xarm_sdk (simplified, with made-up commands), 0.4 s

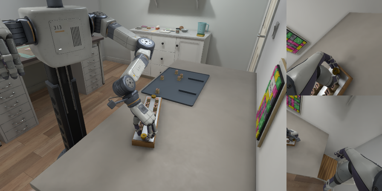R 469 -327 1262, 0 0 -100, 100 0 0, 96, tips 15 -12 123, 21 106 124, 4 106 125, -13 107 122, -28 104 102. L 643 2 912, 0 -1 -100, -98 -20 1, 26, tips 15 -26 124, 24 -67 125, 6 -69 124, -10 -43 56, -22 -41 51. Base. Camera 1028 -414 1434, -59 63 -50, 73 69 1
right.set_servo_cartesian([469.0, -327.1, 1261.6, -180.0, 0.1, 90.0])
right.set_gripper_position(850)
right.move_thumb(15.0, -12.0, 123.1)
right.move_index(21.1, 105.6, 124.2)
right.move_middle(4.0, 106.3, 125.3)
right.move_ring(-12.5, 106.7, 121.6)
right.move_little(-28.1, 104.4, 102.2)
left.set_servo_cartesian([643.2, 1.6, 911.9, 179.7, -0.3, -78.6])
left.set_gripper_position(234)
left.move_thumb(15.3, -26.4, 123.8)
left.move_index(24.1, -66.9, 125.2)
left.move_middle(6.3, -69.0, 124.3)
left.move_ring(-10.0, -43.2, 55.9)
left.move_little(-21.7, -41.4, 51.3)
base.move(0.0, 0.0, 0.0)

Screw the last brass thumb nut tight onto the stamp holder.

right.set_servo_cartesian([469.3, -327.9, 1261.4, -180.0, 0.0, 90.0])
left.set_servo_cartesian([642.8, 0.5, 911.8, 180.0, 0.0, -42.8])
left.set_gripper_position(188)
left.move_thumb(15.0, -28.5, 124.5)
left.move_index(24.1, -63.2, 125.0)
left.move_middle(6.3, -64.8, 125.7)
left.move_ring(-10.0, -40.2, 65.9)
left.move_little(-20.7, -39.4, 59.3)
base.move(0.0, 0.1, 0.0)
